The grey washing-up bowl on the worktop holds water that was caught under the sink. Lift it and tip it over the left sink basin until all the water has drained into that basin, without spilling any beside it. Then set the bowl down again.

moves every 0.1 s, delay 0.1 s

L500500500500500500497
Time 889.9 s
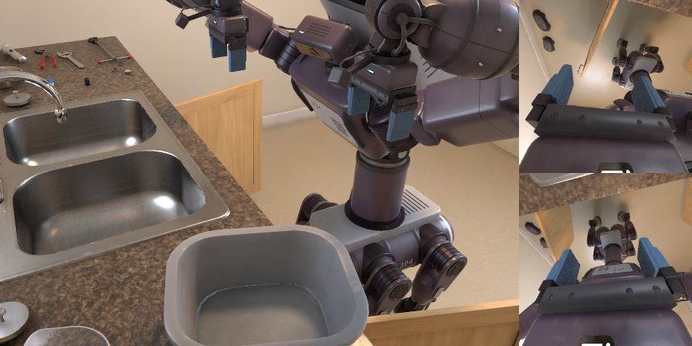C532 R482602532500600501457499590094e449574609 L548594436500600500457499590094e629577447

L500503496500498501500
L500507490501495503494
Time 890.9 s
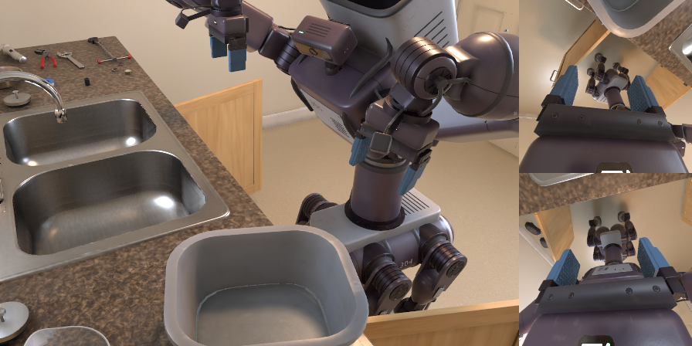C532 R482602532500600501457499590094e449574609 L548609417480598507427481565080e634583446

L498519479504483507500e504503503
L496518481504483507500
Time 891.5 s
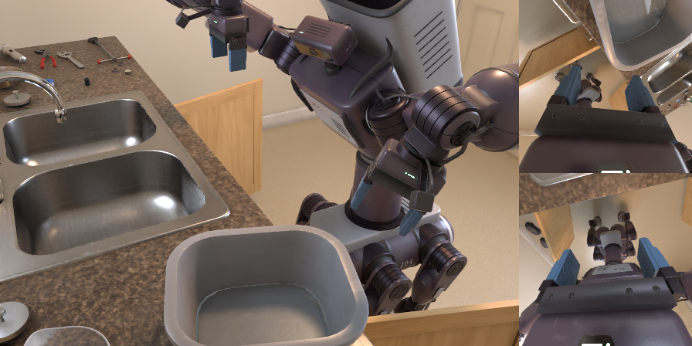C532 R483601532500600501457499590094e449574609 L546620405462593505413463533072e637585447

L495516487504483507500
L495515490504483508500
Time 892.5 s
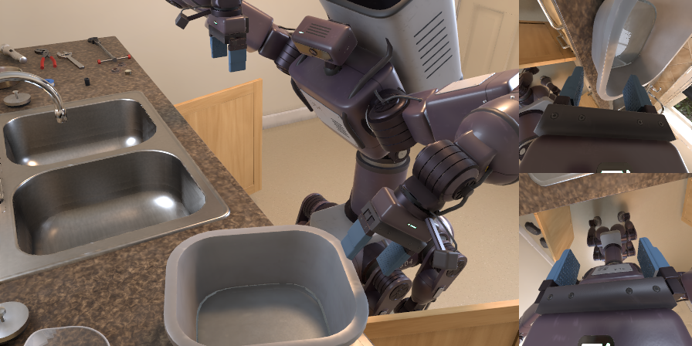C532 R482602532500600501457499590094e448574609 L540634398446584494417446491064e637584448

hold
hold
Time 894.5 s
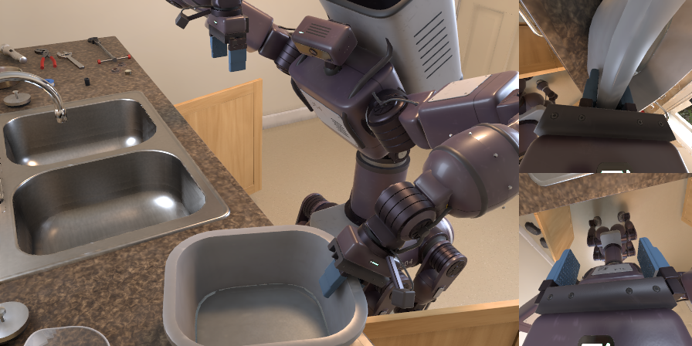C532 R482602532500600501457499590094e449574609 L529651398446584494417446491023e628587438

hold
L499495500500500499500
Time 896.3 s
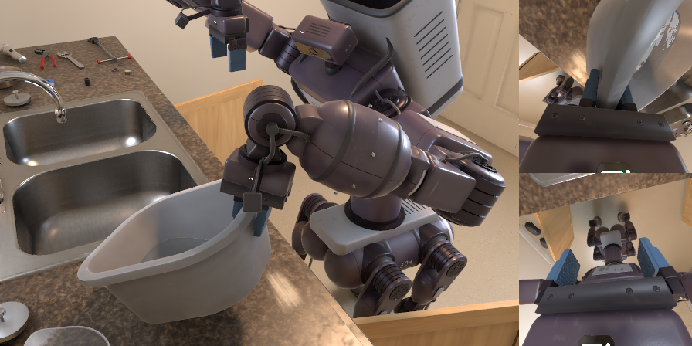C532 R483602532500600501457499590094e449574609 L493620403484599494407487535023e581611415

L448495513500518503500e451506504
L448494515500517503500e454499508
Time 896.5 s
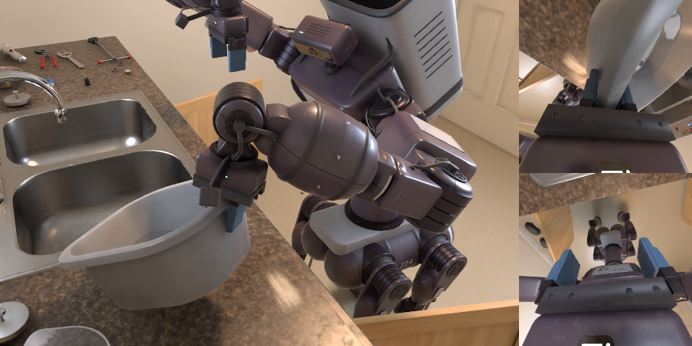C532 R482602532500600501457499590094e449574609 L482620406485599496412489547023e569614415

L450493517500517503500e456493510
L449493519500516503500e458491513
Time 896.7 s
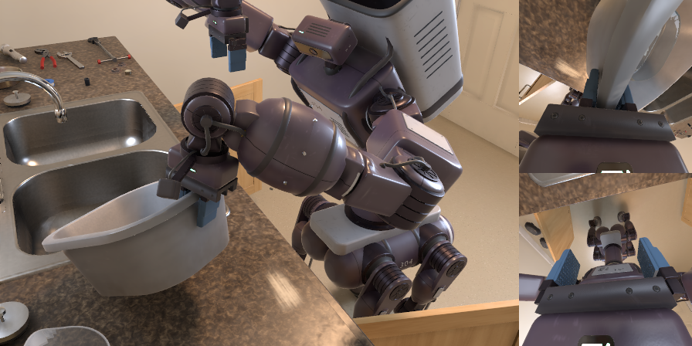C532 R482602532500600501457499590094e449574609 L472619409486599496419491558023e558614417

L449494519500516503500e457493516
L450492520500515503500e455494520
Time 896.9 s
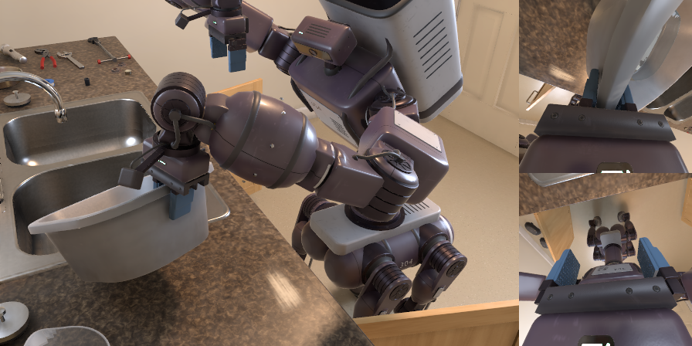C532 R482602532500600501457499590094e448574609 L462618413486599496426492567023e549612420

L452491522500514503500e456494523
L454492524499513502500e458493525
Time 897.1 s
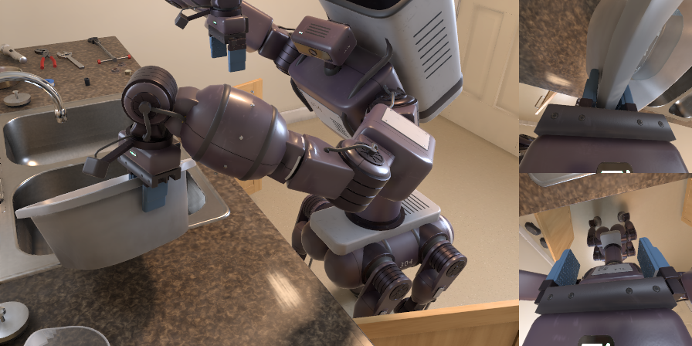C532 R482602532500600501457499590094e449574609 L452617417486599496434494575023e538610424

L456494523499513502500e461493526
L463494520499511502500e467492525
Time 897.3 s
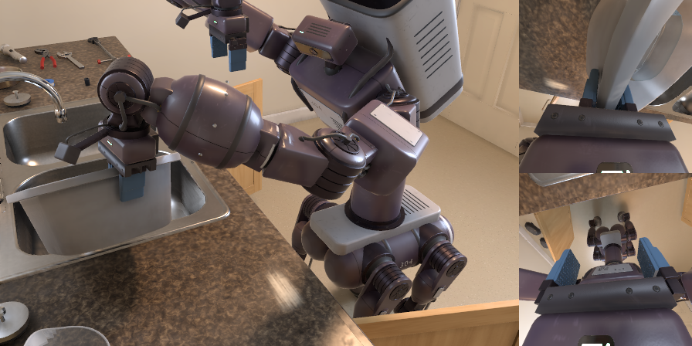C532 R482602532500600501457499590094e449574609 L443616422487599495441497581023e529608430

L472491518499508502500e475491522
L482489514499505502500e484492517
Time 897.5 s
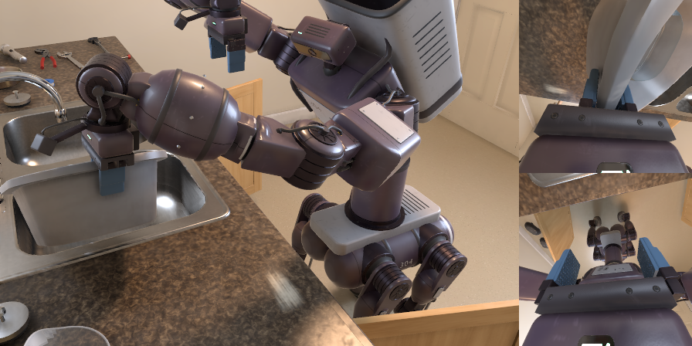C532 R482602532500600501457499590094e448574609 L435615425488599493447500585023e521607436

L489492510500503502500e491496510
L494496504e497499504
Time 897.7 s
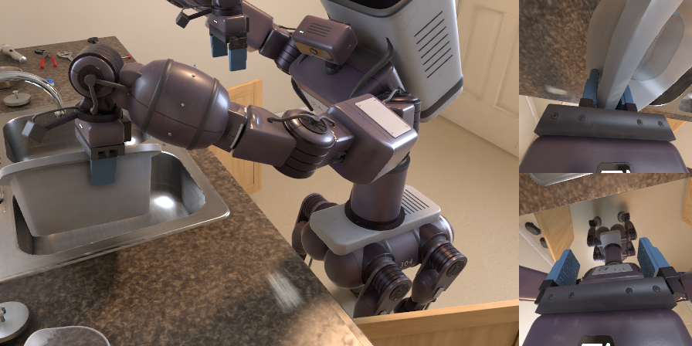C532 R482602532500600501457499590094e449574609 L432613428488599491450502587023e517604440

Le501500500
L501495501504500503500
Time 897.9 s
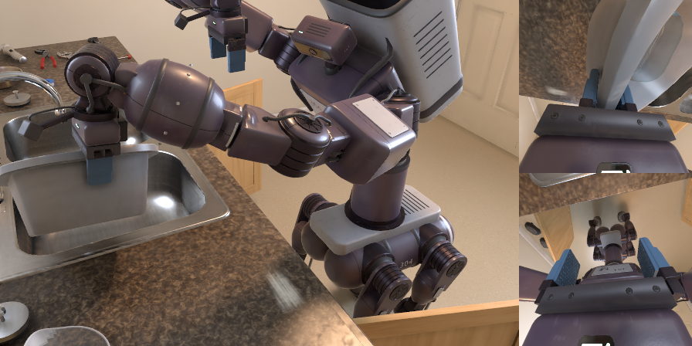C532 R482602532500600501457499590094e449574609 L431613429488599490450503587023e516604441

hold
L500497501504500503500
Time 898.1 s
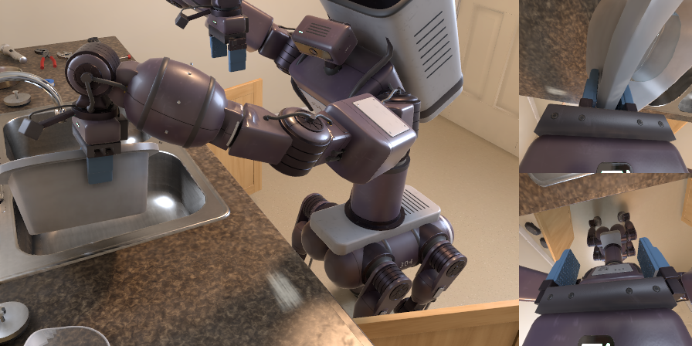C532 R482602532500600501457499590094e449574609 L431613429487599491450502587023e516604441

hold
L500496501504500503500
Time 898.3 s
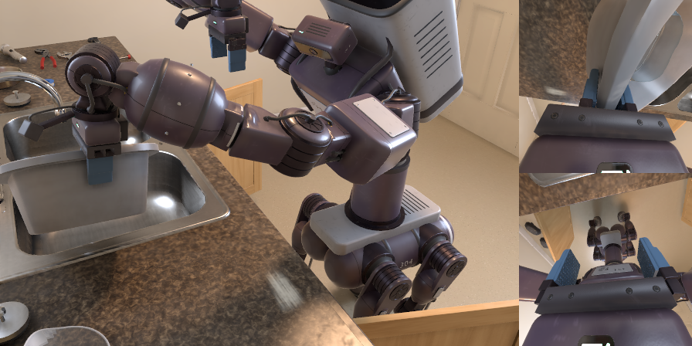C532 R482602532500600501457499590094e449574609 L431613429487599491450501587023e516604441

hold
L501496501503500503500
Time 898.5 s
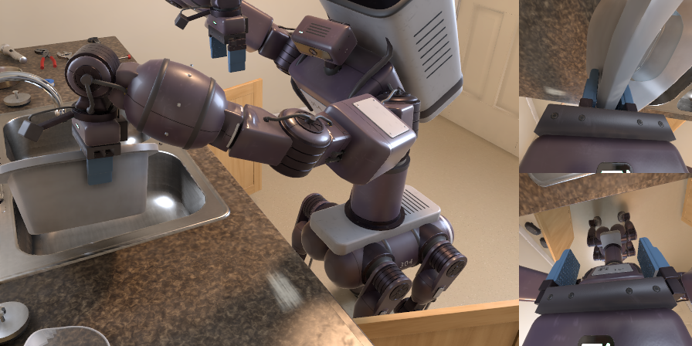C532 R482602532500600501457499590094e449574609 L431613429487599492450500587023e516604441

hold
hold
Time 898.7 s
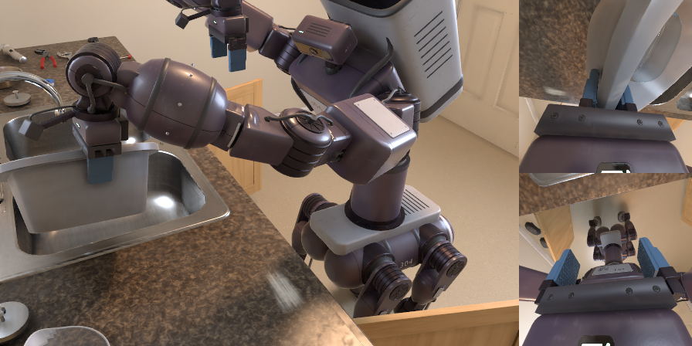C532 R482602532500600501457499590094e449574609 L431613429486599492450500587023e516604441

L497493504500501502500
L494489508496502501500
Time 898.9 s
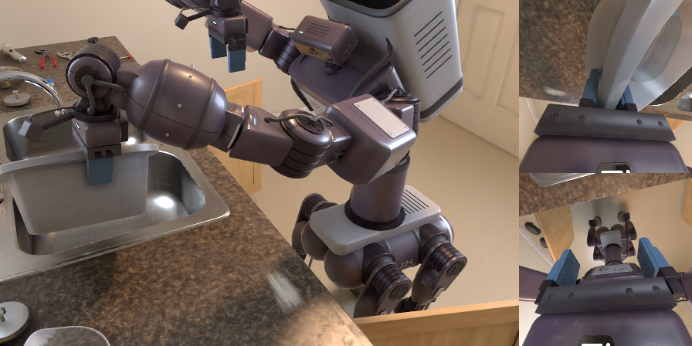C532 R482602532500600501457499590094e449574609 L431613429487599492450501587023e516604441

L490486513493503500500
L489485514492503500500
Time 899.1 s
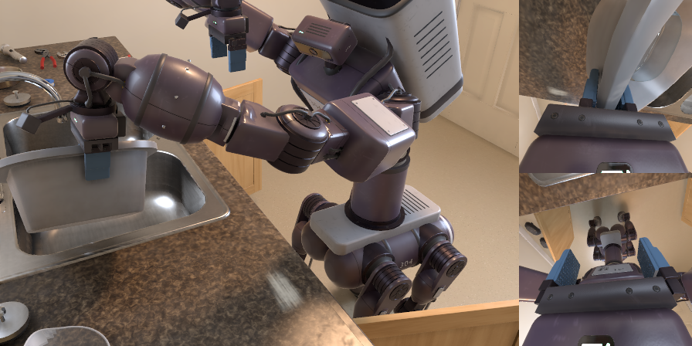C532 R482602532500600501457499590094e449574609 L430611430488598485452507587023e515603443

L491486513494503500500
L494487510496502500500
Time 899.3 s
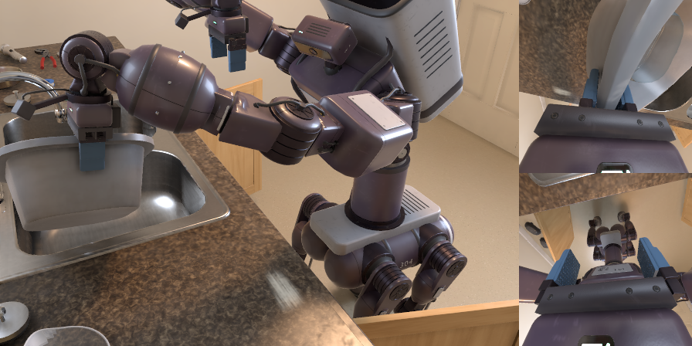C532 R482602532500600501457499590094e449574609 L427609433489597478454515588023e512601446

L496489508498501501500
L496490507498501502500
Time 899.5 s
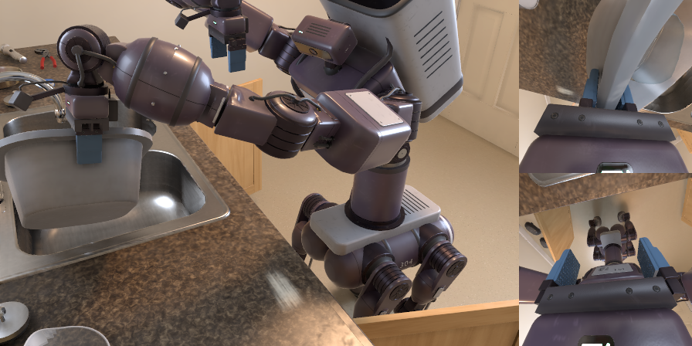C532 R482602532500600501457499590094e449574609 L426607435490596474455519587023e510599449

L497493505499501502500
L498494504500501501500
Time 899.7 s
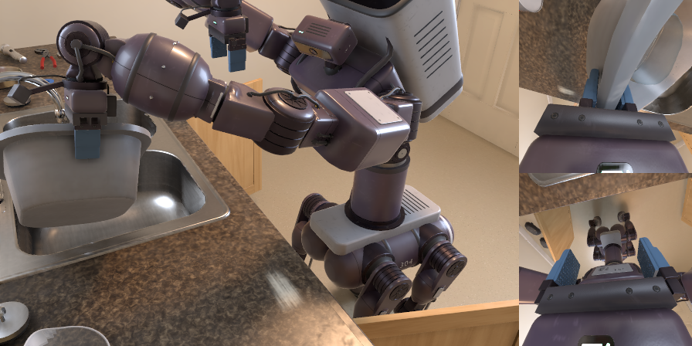C532 R482602532500600501457499590094e449574609 L426606436490595471456522587023e510598450

L499494503
L499493504500500502500
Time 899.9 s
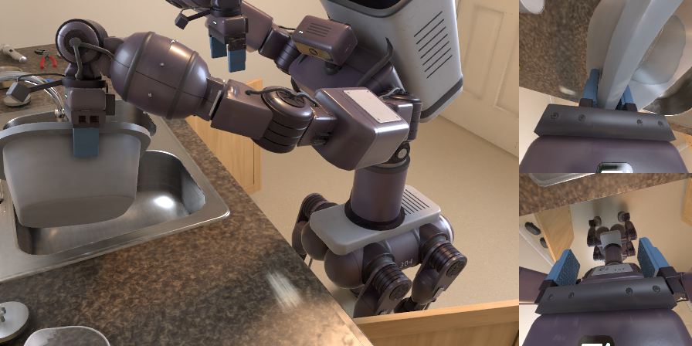C532 R482602532500600501457499590094e449574609 L425606436491595470457523587023e509598451

L499494504
L498495504500501502500
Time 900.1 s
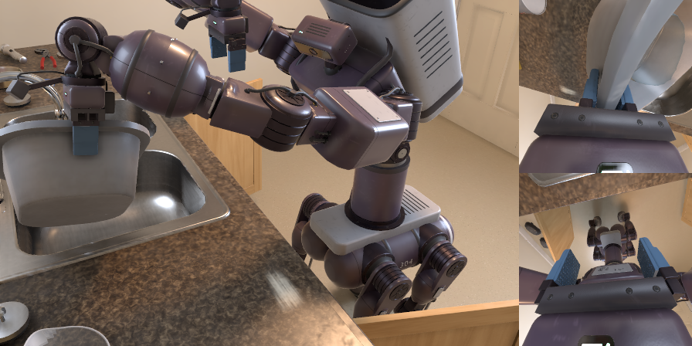C532 R482602532500600501457499590094e449574609 L425605437491594468456525587023e509597452

L499496503501501501500
L499496504
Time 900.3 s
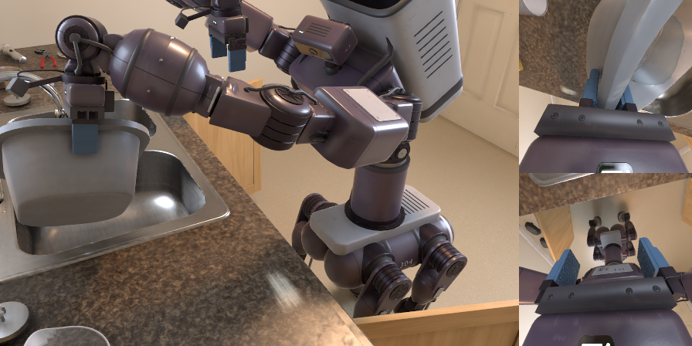C532 R482602532500600501457499590094e449574609 L424605437491594468457525587023e508597452

L499495504501500502500
L499495503500500502500
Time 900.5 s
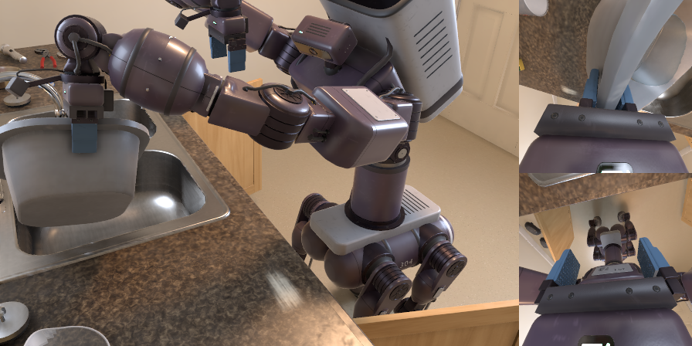C532 R482602532500600501457499590094e449574609 L424605438491594467457526587023e508597453

L500495503
L500496503501501501500
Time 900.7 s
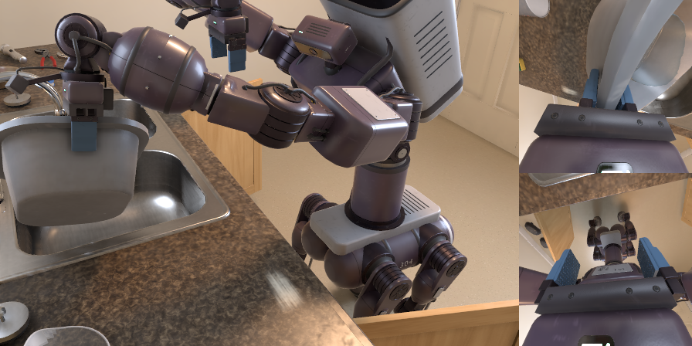C532 R482602532500600501457499590094e449574609 L424604438491594466457528586023e508597453

L499495503501501502500
L499495503500500502500
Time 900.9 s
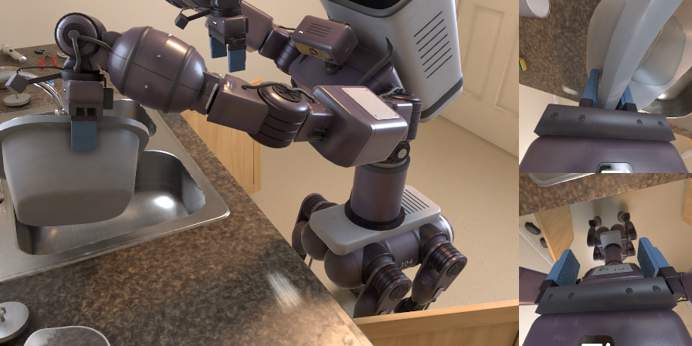C532 R482602532500600501457499590094e449574609 L424604439491593465458528586023e507597453

L499495503500500502500
L499495503
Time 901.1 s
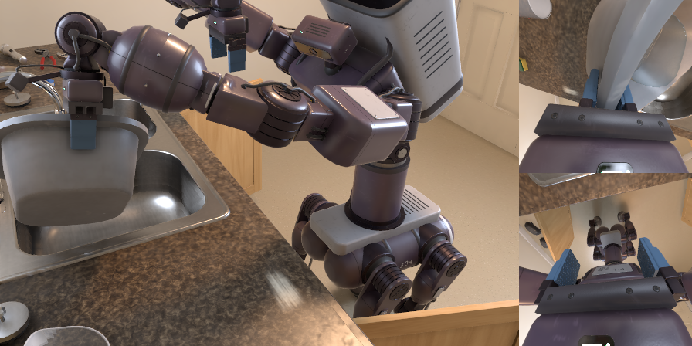C532 R482602532500600501457499590094e449574609 L424604439491593464458529586023e507596454

L499495503501501502500
L499494504
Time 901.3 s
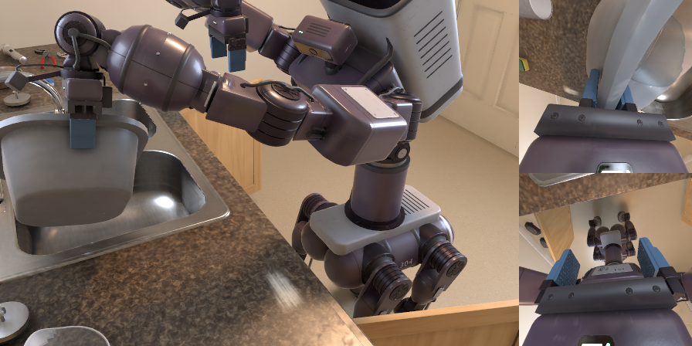C532 R482602532500600501457499590094e449574609 L423604439491593464458530586023e507596454

L500494504500500501500
L499494504500500501500
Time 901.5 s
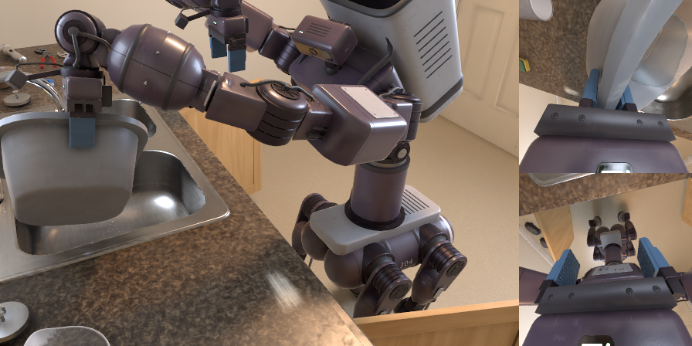C532 R482602532500600501457499590094e449574609 L423603440491592463459531586023e507596454

L499495504
L499496503501500502500
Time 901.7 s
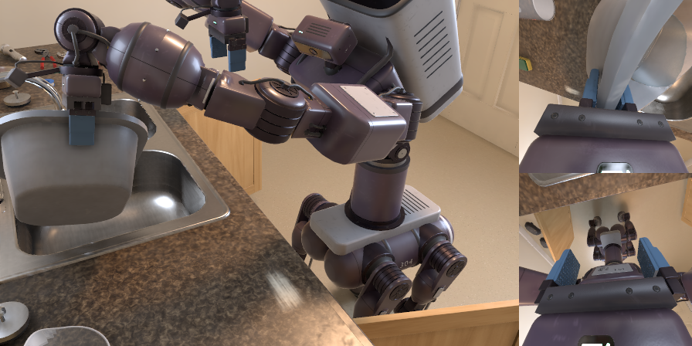C532 R482602532500600501457499590094e449574609 L423603440492592461459532585023e506596456

L500496503500500502500
L499495504
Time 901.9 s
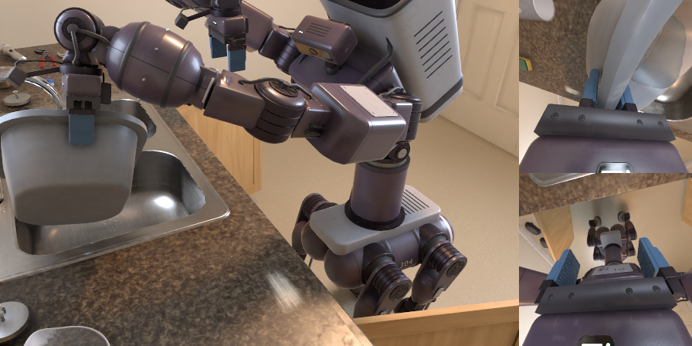C532 R482602532500600501457499590094e449574609 L423603441492592461459533585023e506596456

L499495504500501501500
L499495504
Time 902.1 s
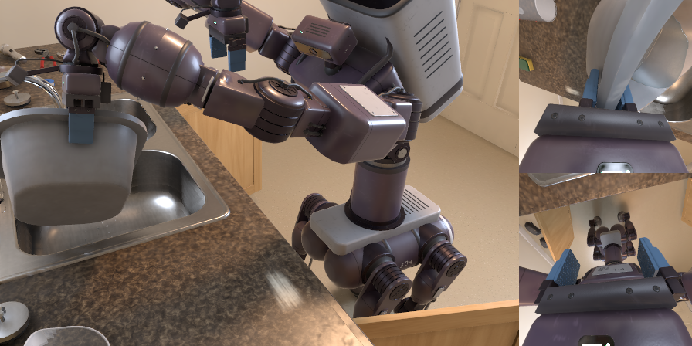C532 R482602532500600501457499590094e449574609 L422602441492591460459534585023e506596456

L500496504500500502500
L499496504500500502500
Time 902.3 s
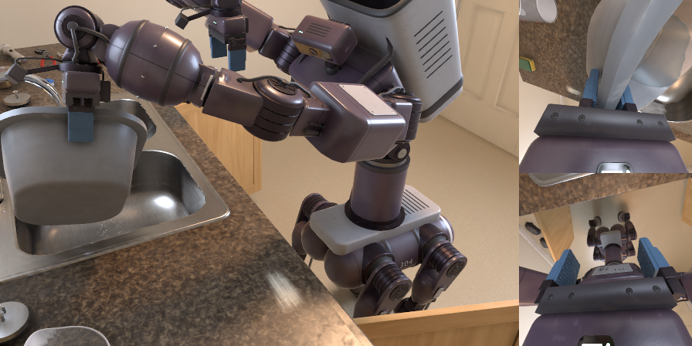C532 R482602532500600501457499590094e449574609 L422602442492591459460535585023e506595457

L499496503
L499495504500501501500
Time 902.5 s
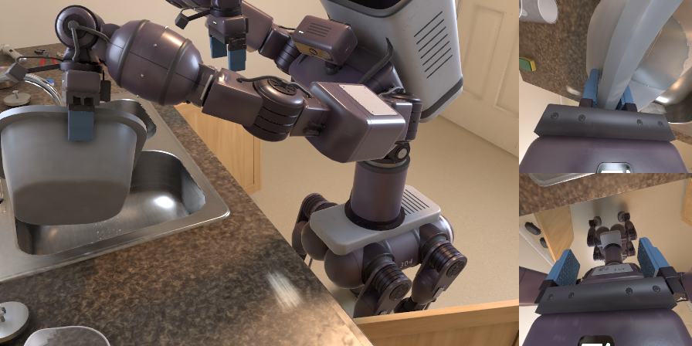C532 R482602532500600501457499590094e449574609 L422602442492590457460536584023e506595457

L499495504
L499495504500501501500
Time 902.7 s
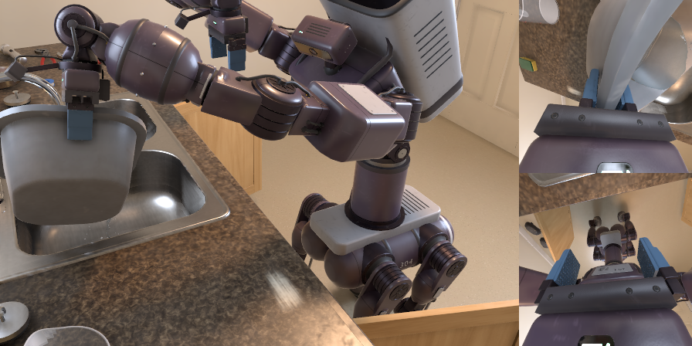C532 R482602532500600501457499590094e449574609 L422602443492590456461537584023e505595457

L499495504500500501500
L499496505499500502500
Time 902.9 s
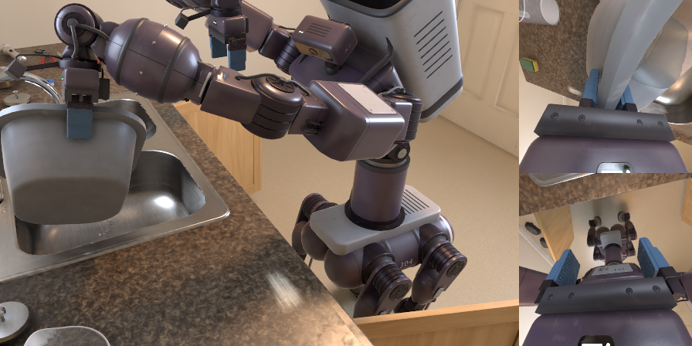C532 R482602532500600501457499590094e449574609 L421601443492589456461538584023e505595458

L499496504
L500495504500501501500
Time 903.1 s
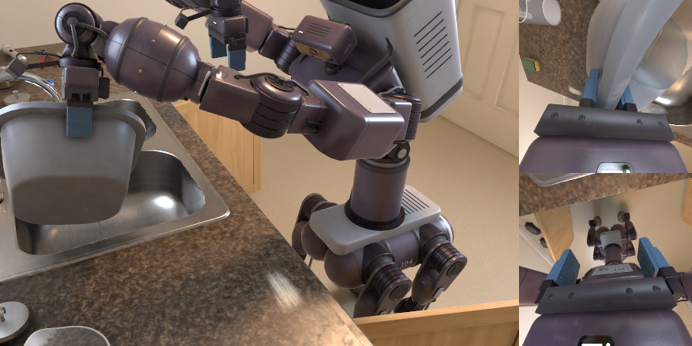C532 R482602532500600501457499590094e449574609 L421601444492588454461540583023e505595459

L499495504
L499495505499500501500
